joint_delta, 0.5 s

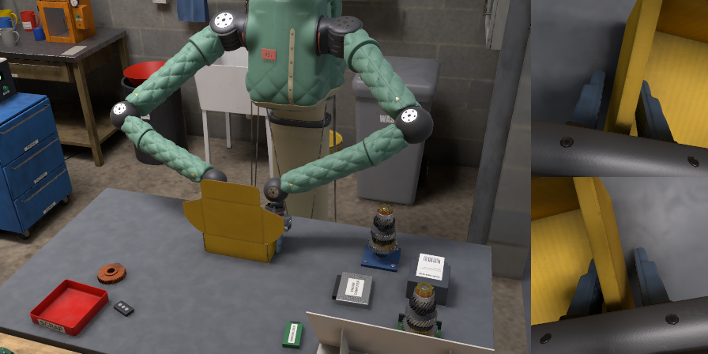R joints 56 38 -90 106 40 -73 76, 701 -99 841, 32 0 -95, 0 -100 -1, 30. L joints 73 38 -112 107 44 -62 86, 701 130 841, 33 1 -94, -1 -100 -1, 30. Torso joints 862. Base. Camera 2141 638 2032, -81 -29 -51, -32 95 -4

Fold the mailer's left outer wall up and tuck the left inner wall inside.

R498500499499495503501500 L495487489498443464525500 T499 B500500500
